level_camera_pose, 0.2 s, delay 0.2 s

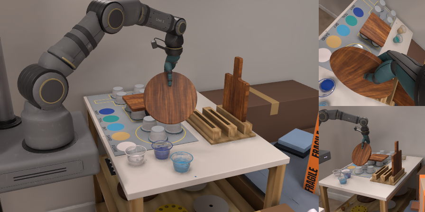R 40 402 1178, 4 85 -52, -10 52 85, 9, tips 13 27 104, 20 48 105, 7 48 105. Base. Camera 616, 0 38 92, 100 0 0
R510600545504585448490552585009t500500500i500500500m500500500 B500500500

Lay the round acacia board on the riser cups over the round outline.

R501606543534570437463572559000t503530485i498487494m497485492
